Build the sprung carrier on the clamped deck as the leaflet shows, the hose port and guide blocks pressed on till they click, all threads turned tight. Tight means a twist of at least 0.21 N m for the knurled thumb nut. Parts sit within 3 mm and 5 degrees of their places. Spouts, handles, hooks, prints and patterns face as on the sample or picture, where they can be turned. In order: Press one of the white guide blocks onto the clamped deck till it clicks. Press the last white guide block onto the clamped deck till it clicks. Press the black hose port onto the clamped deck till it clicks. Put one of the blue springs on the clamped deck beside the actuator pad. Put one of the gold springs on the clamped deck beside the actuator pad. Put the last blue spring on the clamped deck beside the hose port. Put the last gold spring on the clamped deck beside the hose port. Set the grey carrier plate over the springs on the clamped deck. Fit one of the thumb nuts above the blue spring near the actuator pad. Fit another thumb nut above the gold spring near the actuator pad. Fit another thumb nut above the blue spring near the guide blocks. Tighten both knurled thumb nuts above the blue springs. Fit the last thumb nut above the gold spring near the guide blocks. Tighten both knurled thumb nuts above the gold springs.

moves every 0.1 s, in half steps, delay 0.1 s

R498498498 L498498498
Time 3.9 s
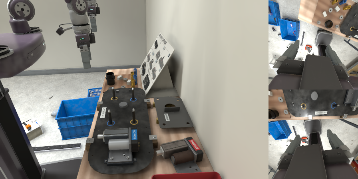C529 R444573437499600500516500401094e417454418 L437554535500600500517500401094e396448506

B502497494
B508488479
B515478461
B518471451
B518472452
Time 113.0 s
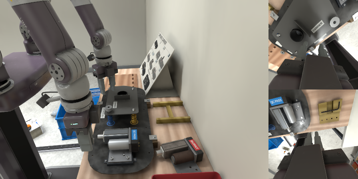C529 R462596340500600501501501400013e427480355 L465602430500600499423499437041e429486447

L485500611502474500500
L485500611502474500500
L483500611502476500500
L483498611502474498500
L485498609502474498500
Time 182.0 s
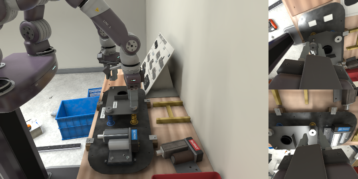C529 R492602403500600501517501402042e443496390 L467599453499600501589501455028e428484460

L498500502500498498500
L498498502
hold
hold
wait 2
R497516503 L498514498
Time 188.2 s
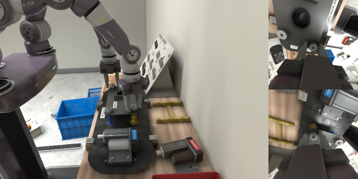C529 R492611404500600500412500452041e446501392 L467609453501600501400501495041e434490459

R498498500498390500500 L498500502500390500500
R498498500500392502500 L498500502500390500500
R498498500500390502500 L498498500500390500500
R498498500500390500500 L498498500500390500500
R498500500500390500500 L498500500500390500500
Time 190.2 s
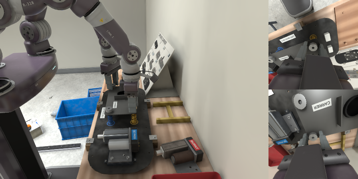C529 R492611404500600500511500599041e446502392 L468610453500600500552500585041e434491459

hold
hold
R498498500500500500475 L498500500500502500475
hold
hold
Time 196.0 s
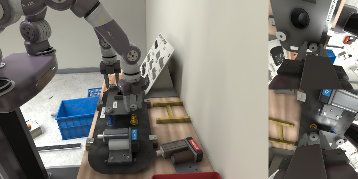C529 R492611404500600500415500447041e446502392 L468610453501600500401501489041e434491459

R498498500500390502500 L498498500500390500500
R498498500498390502500 L498498500500390500500
R498498500500390500500 L498498500500390500500
R498498502500390500500 L498498500500390500500
R498498500500390500500 L498498500500390500500
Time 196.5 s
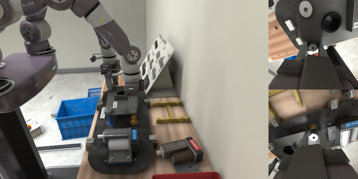C529 R492611404500600500491500400041e446502392 L467610453500600500450501414041e434491459

R498498500500390500500 L498498500500390500500
R498498500500390500500 L498498500500390500500
R498498500500390500500 L498500500500390500500
R498498500500390500500 L498500500500390500500
R498498500498392500500 L498498500500390500500
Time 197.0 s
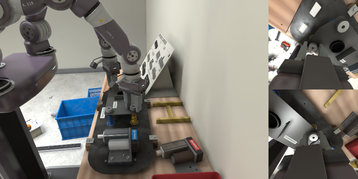C529 R492611404500600501587501451041e446502391 L468610453500600501558501418041e434491459

R498500500498390500500 L498498502498390500500
R498500500500390502500 L498498502498390500500
R498498500500390502500 L498498500500390500500
R498498500500392500500 L498498500502392500500
R498498500500390500500 L498498500500390500500
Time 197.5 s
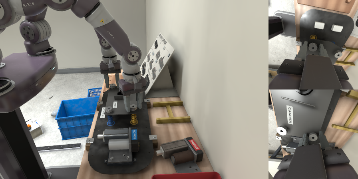C529 R492611404499600500587501550041e446502392 L468610453500600500600500508041e434491459

R496498499500390500500 L498498500500390498500
R498498502500390500500 L498498500500390498500
R498498500500394500500 L498498500500394500500
R498498500500428500500 L498498500500428500500
R498498500500470500500 L498500500500470500500
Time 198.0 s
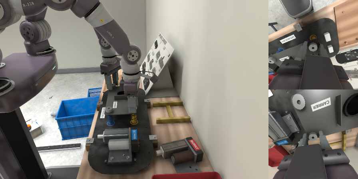C529 R492611404499600500513500599041e446502392 L467610453500600500554500584041e434491459

hold
L498498500
R498498500500502500475 L500498500500502500475
hold
L498498500
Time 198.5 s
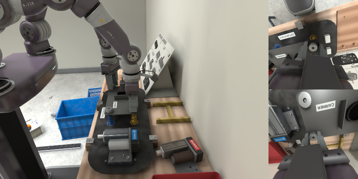C529 R492611403499600500500500600028e446502392 L468610453500600500543500591039e434491459

hold
R498498502500502500500 L498498500500502500500
R498498502500536498500 L498498500500536500500
R498498502500582498500 L498498500500580498500
R498498502500606500500 L498498500500604498500
R498498502500610498500 L498498500500610500500
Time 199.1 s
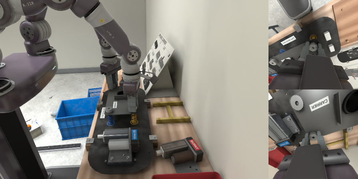C529 R492611403500600500519500598028e446502392 L468610453500600500559500581028e434491459

R498498502500612498500 L498498500500612500500
R498498502500612498500 L498498502500610500500
R498498502500612498500 L498498502500610500500
R500498502500610498500 L498498502500610500500
R500498502500610498500 L500498500500610500500
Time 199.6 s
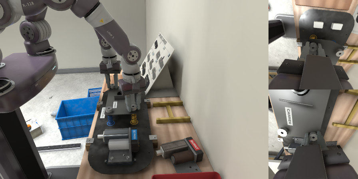C529 R492611403499600500597501524028e446502392 L467610453500600500598500480028e434491459

R500498502500610498500 L500498500500608500500
R500498502500610498500 L500498500500610500500
R500498502500610498500 L500498500500610500500
R500498502498610498500 L500498500500610500500
R500498502498612498500 L500498500500610500500
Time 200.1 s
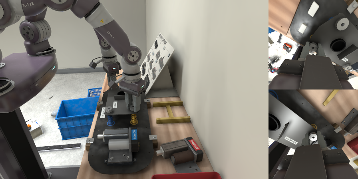C529 R492611403499600500578501437028e446502391 L467610453500600501543501410028e434491459

R500498502498612498500 L500498500500610500500
R500498502498610498500 L500498500500610500500
R500498502498610498500 L500498500500610500500
R500498502498610498500 L500498498500610500500
R500498502498610498500 L500498498500610500500
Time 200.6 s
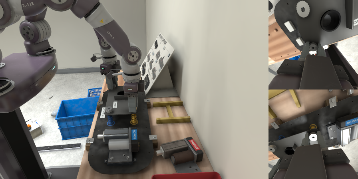C529 R492611403499600500475500403028e446502391 L467610453500600501436501423028e435491459

R500498502498610498500 L500498498500610500500
R500498502500610498500 L498498498500610500500
R500498502500610498500 L498498498500610500500
R500498502500610498500 L498498498500610500500
R500498502500610498500 L498498498500610500500
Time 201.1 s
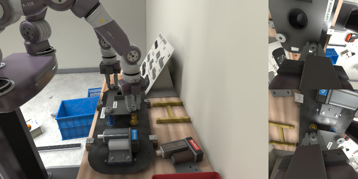C529 R492611403499600500404499472028e446502392 L467610453501600500401501516028e435491459

R500498502500610498500 L498498498500610500500
R500498502500612498500 L498498498500610500500
R498500502498612498500 L498498498500610500500
R498500502498606498500 L498498500500606500500
R498498502500572498500 L498498500500572500500
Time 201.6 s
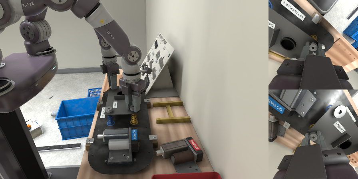C529 R492611403499600500427499569028e446502392 L468610453500600500463500593028e435491459

R498498502500530498500 L498498500500530500500
hold
hold
R498498502500500500513 L498498500500500500513
hold
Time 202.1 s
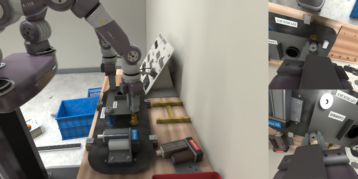C529 R492611403499600500453499588028e446502391 L468610453500600500496500600028e435491459

hold
hold
R500498500500496498500 L498498500500496500500
R500498500500462498500 L498498500500462500500
R498498500500420500500 L498498500500420500500
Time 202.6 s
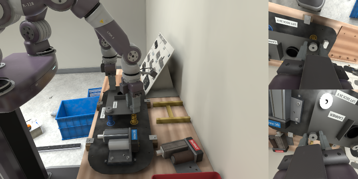C529 R492611404499600501452499588041e446502392 L468610453500600500495500600041e435491459

R498498500500396500500 L498500500500396500500
R498498500500390500500 L498500500500390500500
R498498500500390500500 L498498500500390500500
R498498500500390500500 L498498500502390500500
R498498500500390500500 L496498499502390500500
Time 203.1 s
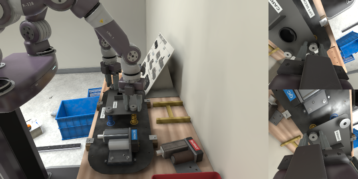C529 R492611404500600500401500517041e446502392 L468610453500600500418501557041e435491459

R498498500500390500500 L496498499500390500500
R498498500500392500500 L498498502500390500500
R498498500500390502500 L498498502500390500500
R498500500500390502500 L498498500500392500500
R498500500500392500500 L498500500500390500500
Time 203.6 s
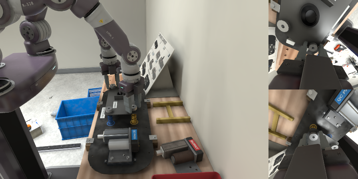C529 R492611404499600500435500424041e446502392 L467610453500600500409500458041e435491459

R498498500500390500500 L498500500500388500500
R498498500500390500500 L498498500500390500500
R498498500500390500500 L498498500500390500500
R498498500500390500500 L500498500500390500500
R498498500500392500500 L498498500500392500500
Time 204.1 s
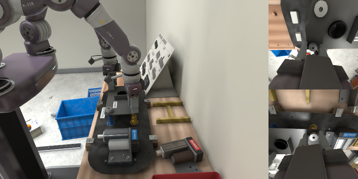C529 R492612403500600500533500406041e446502392 L467610453500600500490500401041e435491459

R498498500500392500500 L498498500500390500500
R498498500500390500500 L498498500500390500500
R498498500500390500500 L498498500500390498500
R498498500498390500500 L498498500500390498500
R498498502498390500500 L498498500500390500500
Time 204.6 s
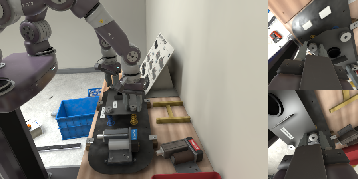C529 R492612403500600501598501479041e446502391 L468610453500600500580500440041e435491459

R498498502500390500500 L498498500500390500500
R498498500500390500500 L498498500500390500500
R498498500500390500500 L498498500500390500500
R498498500500390502500 L498498500500390498500
R498498500500390502500 L498500500500390498500
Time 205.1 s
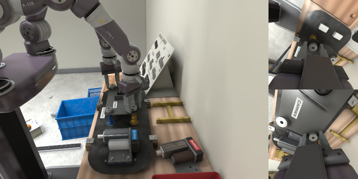C529 R492611404500600500568500573041e446502392 L467610453500600500592500538041e435491459

R498498500500394500500 L498500500500394500500
R498500500500428500500 L498498500500426500500
R498498500500470500500
R498498500
L498498500500500500500
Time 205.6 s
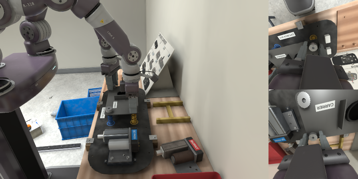C529 R492611404499600500500500600041e446502392 L467610453500600500542500591041e435491459

hold
hold
R498498500500500500475 L498500502500500500475
hold
L498498500
hold
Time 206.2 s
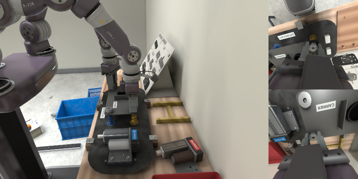C529 R492612403499600500500500600028e446502392 L467610453500600500542500591028e435491459

R500498502500518498500 L498498500500518500500
R500498502500560498500 L498498500500560500500
R500498502500596498500 L498498500500596500500
R500498502500610498500 L498498500500608500500
R500498502500610498500 L498498500500608500500
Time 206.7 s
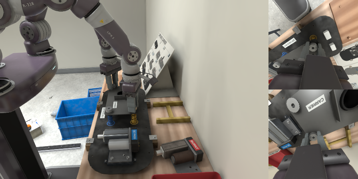C529 R492612403499600500539500592028e446502392 L467610453500600500574500567028e435491459

R500498502500610498500 L498498500500610500500
R500498502500610498500 L498498500500610500500
R500498502500612498500 L498498500500610500500
R500498502500612498500 L498498500500610500500
R500498502500612498500 L498498500500610500500
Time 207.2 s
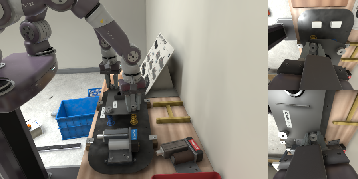C529 R492612403499600500599501514028e446502392 L467610453500600500596500471028e435491459

R500498502498612498500 L498498500500612500500
R500498502498610498500 L498498500500610500500
R500498502500612498500 L498498500500610500500
R500498502500612498500 L498498500500610500500
R500498502498610498500 L498498500500610500500
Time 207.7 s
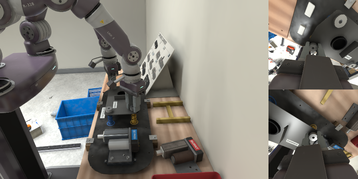C529 R492612403499600500571501429028e446503392 L467610453500600500533500406028e435491459

R500498502498612498500 L498498500500610500500
R500498502498612498500 L498498500500610500500
R500498502498610498500 L498498500500610500500
R500498502498612498500 L498498500500612500500
R498498502498612498500 L498498500500610500500
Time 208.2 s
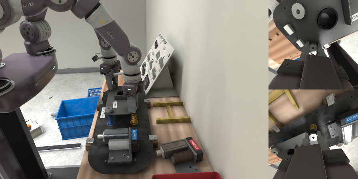C529 R492612403499600501475500403028e446503391 L467611453500600500436500423028e435491459

R498498502498610498500 L498498500500608500500
R498498502500612498500 L498498500500610500500
R498498502500612498500 L498498500500612500500
R500498502500612500500 L498498500500612500500
R500498502500612498500 L498498500500610500500
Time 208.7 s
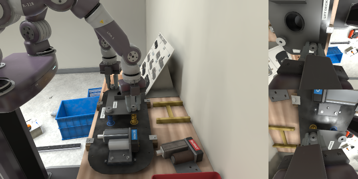C529 R492612403499600500402499482028e446503392 L467611453500600500404500527028e435491459

R500498502500612498500 L498498500500610500500
R500498502500612498500 L498498500500610500500
R500498502498610498500 L498498500500610500500
R500498502498594498500 L498498500500592500500
R500498502498552498500 L498498500500550500500
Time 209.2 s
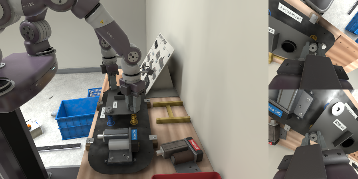C529 R492612403499600500434499575028e446503391 L467611453500600500474500597028e435491459

hold
hold
R498498500500500500500
hold
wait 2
R498498500500500500513 L498498500500500500513
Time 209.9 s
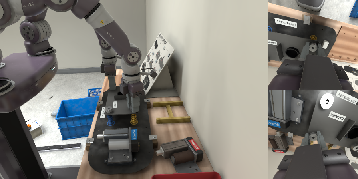C529 R492612403499600500453499588028e446503391 L467611453500600500496500600028e435491459

hold
hold
hold
hold
R498498502500472498500 L498498500500472498500
R498498502500428498500 L498498500500426498500
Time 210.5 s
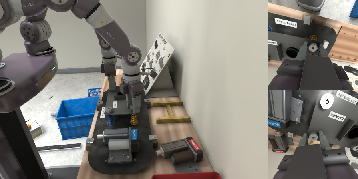C529 R492612403499600500450499587041e446503391 L467611453500600500494500600041e435491459

R498498502500400500500 L498498500500398500500
R500498500500392500500 L498500500500392500500
R500498500500390500500 L498500500500390500500
R498498500500390500500 L498498500500390500500
R498498500500390500500 L498498500500390500500
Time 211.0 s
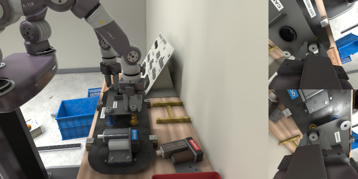C529 R492612404500600500401500510041e446503392 L467611453500600500415500552041e435491459

R498498500500392500500 L498498500500392500500
R498498500500390502500 L498498502500390500500
R498498500500392502500 L500498500500390500500
R498498500500390500500 L498498500500390500500
R498500500500390500500 L498498500500390500500
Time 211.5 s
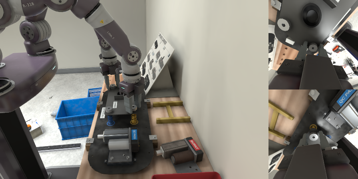C529 R492612404499600500440500420041e446503392 L468611453500600500411500454041e435491459

R498498500500390500500 L498498500500390500500
R498498500500390500500 L498498500500390500500
R498498500500390500500 L498498500500390500500
R498498500500392502500 L498500500500392500500
R498498500500392502500 L498500500500390500500
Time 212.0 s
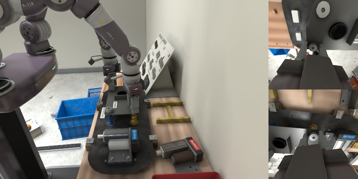C529 R492612403500600500538500408041e446502392 L467611453500600500495500400041e435491459

R500498500500392500500 L498498500500390500500
R498498500500390500500 L498498500500390500500
R498498502500390500500 L498498500500390500500
R498498502500390500500 L498498500500390498500
R498498500500390500500 L498498500500390498500
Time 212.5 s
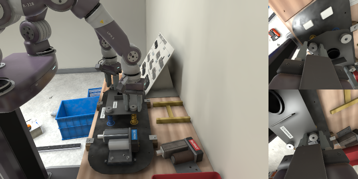C529 R492612404499600500599501485041e446503392 L468611453500600500583500445041e435491459

R498498500500392500500 L498498500500390500500
R498498500500390500500 L498498500500390500500
R498500500500390500500 L498498500500390500500
R498498500500390500500 L498498500500390500500
R498498500500392500500 L498498500500390498500
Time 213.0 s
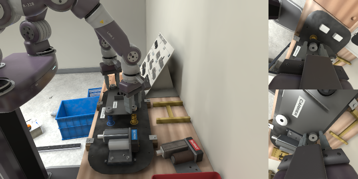C529 R492612404499600500563500577041e446503392 L467611453500600500590500544041e435491459

R498498500500392500500 L498498500500392498500
R498498500500420500500 L498498500500420500500
R498498500500464500500 L498500502500464500500
L498500500500492500500
R498498500500500500500 L498498500
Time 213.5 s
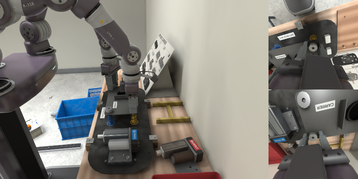C529 R492612404499600500501500600041e446503392 L467611453500600500543500590041e435491459

R498498500500500500475 L500498500500500500475
hold
L498498500
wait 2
R498498502500528500500 L498498500500530500500
R498498502500574498500 L498498500500574500500
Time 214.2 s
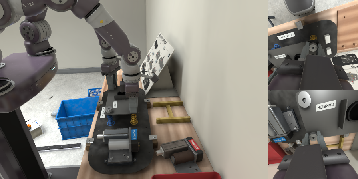C529 R492612403499600500501500600028e446503392 L468611453500600500542500591028e435491459

R498498502500602498500 L498498500500602500500
R498500502500610498500 L498498500500608500500
R498500502500612498500 L498498500500610500500
R498500502500610498500 L498498500500610500500
R498500502500610498500 L498498500500610500500
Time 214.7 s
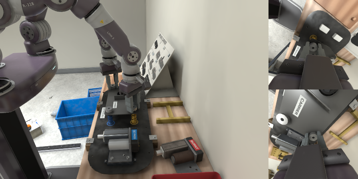C529 R492612403499600500577500564028e446503392 L467611453500600500597500525028e435491459

R500500502500612498500 L498498500500610500500
R500500502500612498500 L498498500500610500500
R500500502500612498500 L500498500500610500500
R500500502500612498500 L500498500500610500500
R500500502500612498500 L500498500500610500500
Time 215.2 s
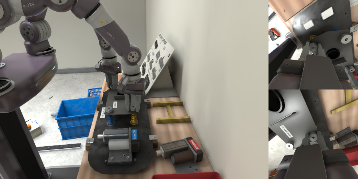C529 R492612403499600500597501477028e446503392 L467611453500600500578500438028e435491459

R500500502498610498500 L500498500500610500500
R500500502498612498500 L500498500500610500500
R500500502498612498500 L500498500500608500500
R500500502498612498500 L500498500500610500500
R500500502498610498500 L500498500500610500500
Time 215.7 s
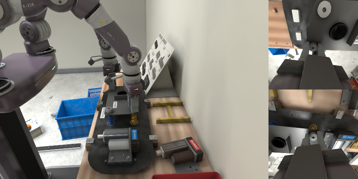C529 R491612403499600500520501402028e446503392 L467611453500600500476500403028e435491459

R500500502498612498500 L500498498500610500500
R500500502498612498500 L500498498500610500500
R500500502498610498500 L500498498500610500500
R500500502500610498500 L498498498500610500500
R500500502500612498500 L498498498500610500500
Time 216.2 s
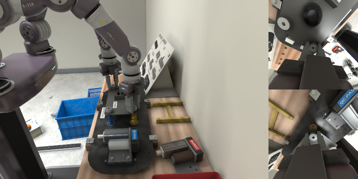C529 R492612403499600500427499432028e446503392 L467611453500600500404501471028e435491459

R500500502500612498500 L498498498500610500500
R500500502500612498500 L498498498500610500500
R500500502500612498500 L498498498500610500500
R500500502500612498500 L498498498500610500500
R500500502498612498500 L498498498500610500500
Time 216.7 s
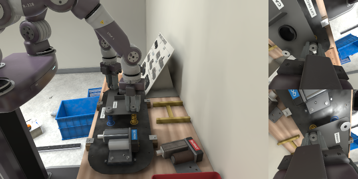C529 R492612403499600500402499519028e446503392 L468611453500600500420500560028e435491459

R498500502498610498500 L498498500500610500500
R498500502498582498500 L498498500500580500500
R498500502500538498500 L498498500500536500500
hold
hold
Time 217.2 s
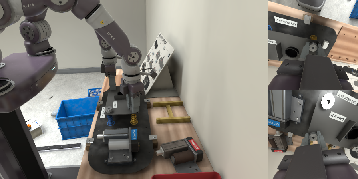C529 R492612403499600500452499588028e446503391 L468611453500600500495500600028e435491459

R498498500500500500500
hold
hold
hold
R498498500500500500513 L498498500500500500513
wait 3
